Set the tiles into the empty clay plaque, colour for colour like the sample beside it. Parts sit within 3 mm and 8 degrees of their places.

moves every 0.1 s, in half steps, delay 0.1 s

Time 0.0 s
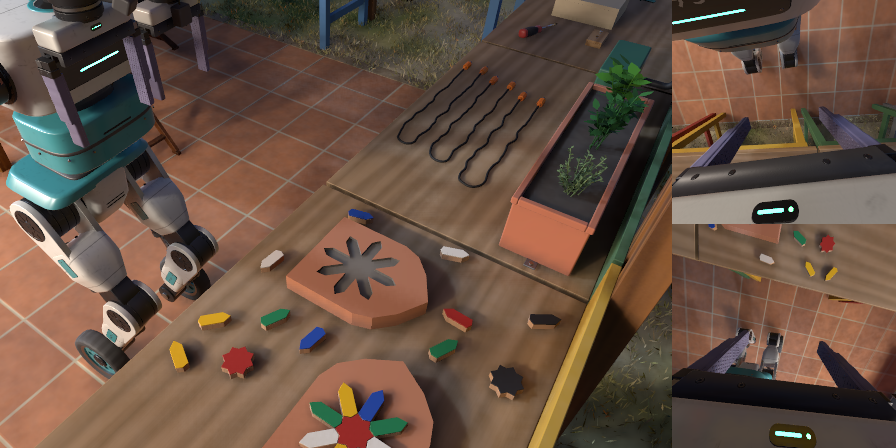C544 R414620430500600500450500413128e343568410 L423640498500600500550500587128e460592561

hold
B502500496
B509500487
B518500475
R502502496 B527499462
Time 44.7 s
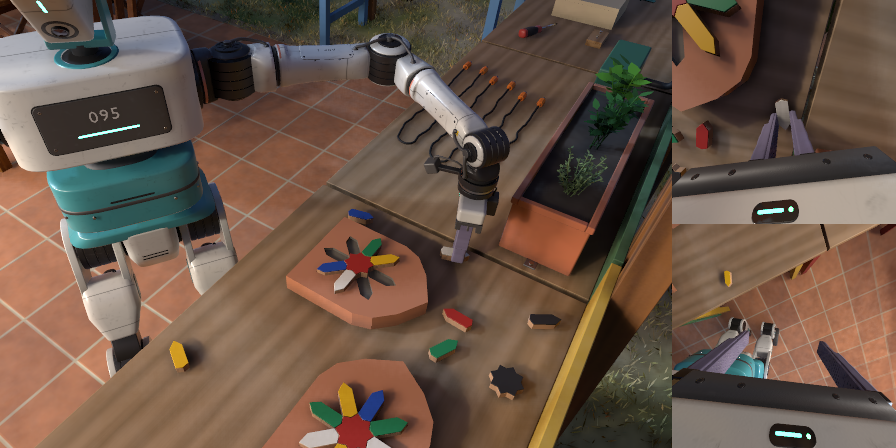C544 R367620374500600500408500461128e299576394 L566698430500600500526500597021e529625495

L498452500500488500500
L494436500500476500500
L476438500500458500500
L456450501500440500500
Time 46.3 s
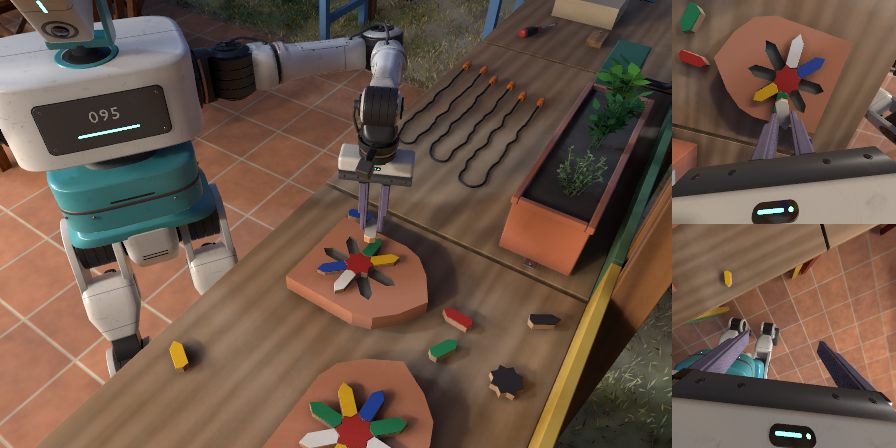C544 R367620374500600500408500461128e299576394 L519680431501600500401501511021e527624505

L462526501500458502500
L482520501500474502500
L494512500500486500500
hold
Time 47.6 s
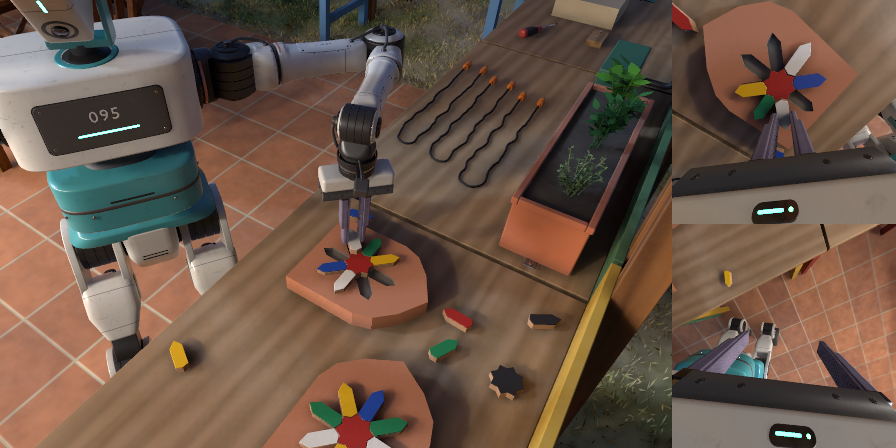C544 R367620374500600500408500461128e299576394 L512688431500600500402500481021e527625504

L500512500
L500510500
L500508500500500500510
L500504500498500500507
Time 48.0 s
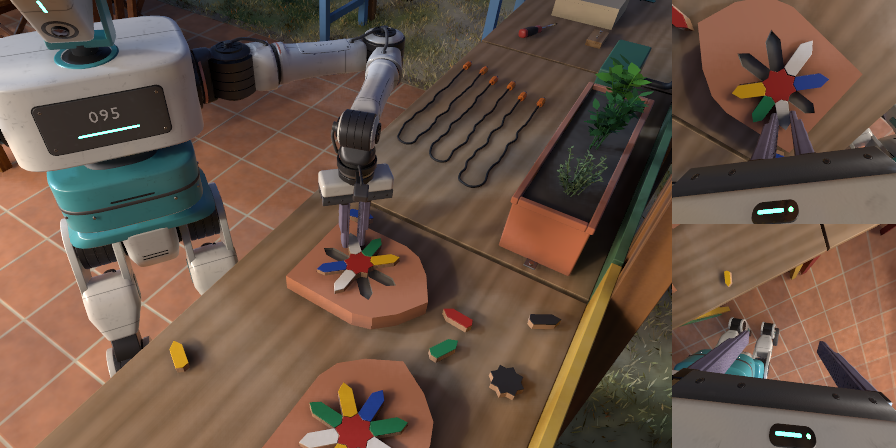C544 R367620374500600500408500461128e299576394 L512691431500600500402500481021e527625504

hold
L500500500500500500500
hold
L500500500
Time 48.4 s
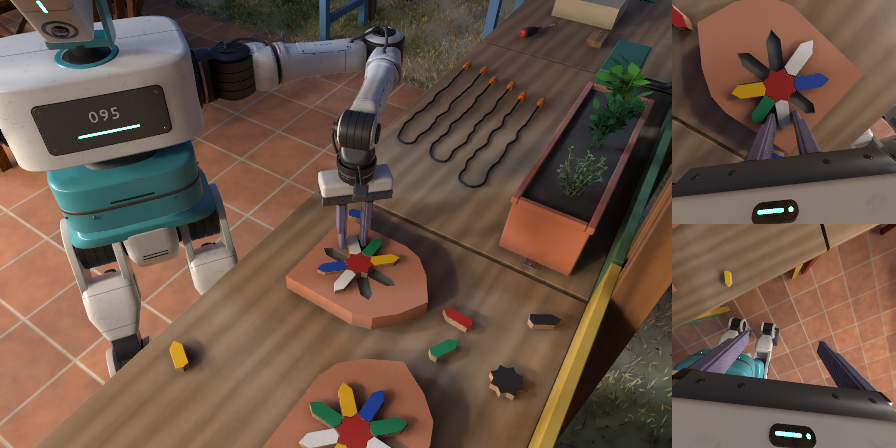C544 R367620374500600500408500461128e299576394 L512691431500600500402500481028e527625505

hold
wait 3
L500488500
L496474498500500500512
L481462487500498500500
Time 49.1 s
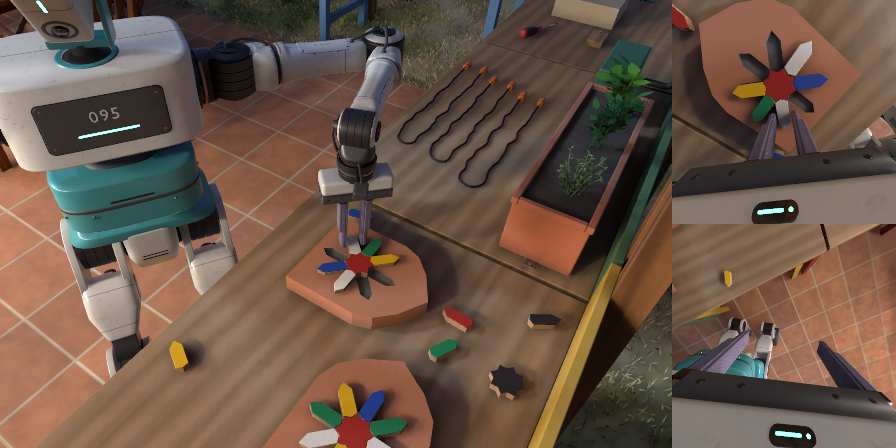C544 R367620374500600500408500461128e299576394 L512689431500600500402500481028e527625504

L460456469
L434458449500494500500
L411468433500492500500
L399478424500490500500e504476372
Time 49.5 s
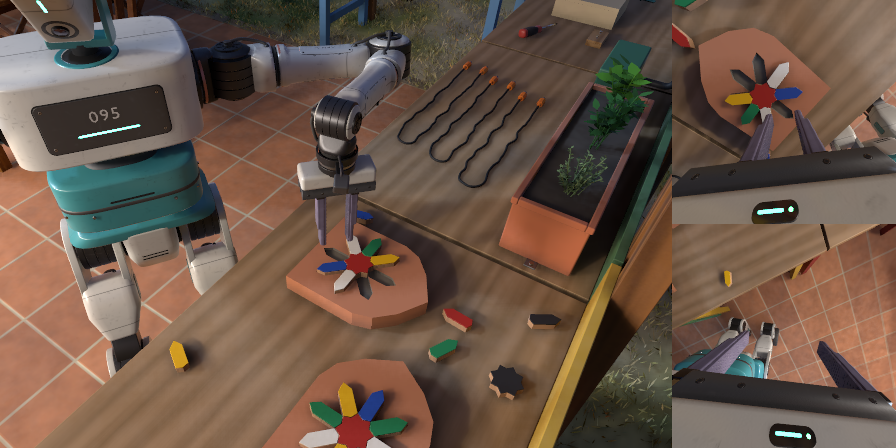C544 R367620374500600500408500461128e299576394 L500680422500600499403500478040e529623494

L397484424500490500500
L399490424500490502500
L399496424500490502500
L397502424500490502500
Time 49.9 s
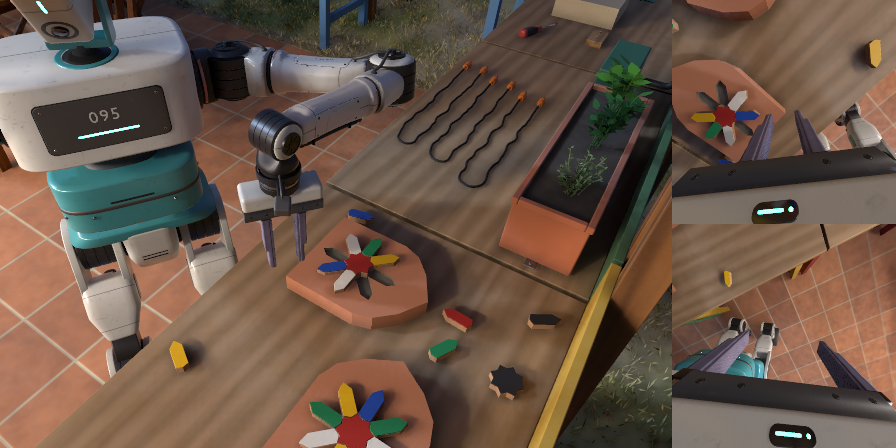C544 R367620374500600500408500461128e299576394 L478677405501600500404501470040e528619465

L397504424498490502500
L397508424498490502500
L399514424498492500500e426494398
L405522427498492500500e424500412
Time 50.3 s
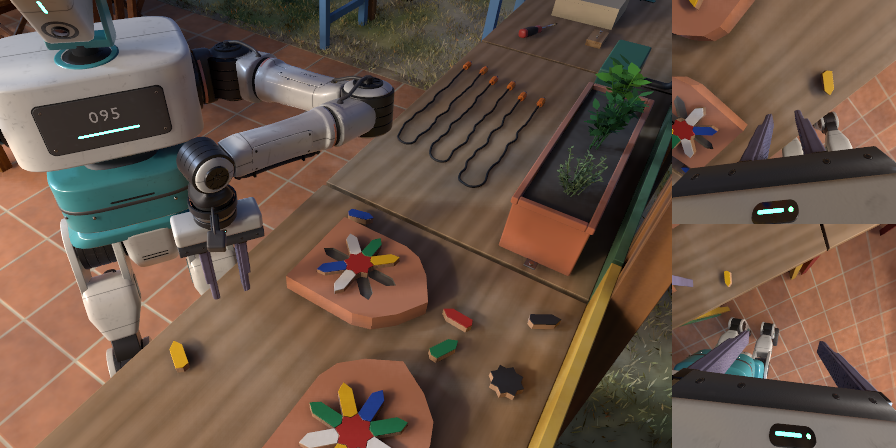C544 R367620374500600500408500461128e299576394 L455678388500600501407500463040e515617438

L413526431498490502500e425506426
L430530447498490502500
L449532460498492502500
L474530478498494500500
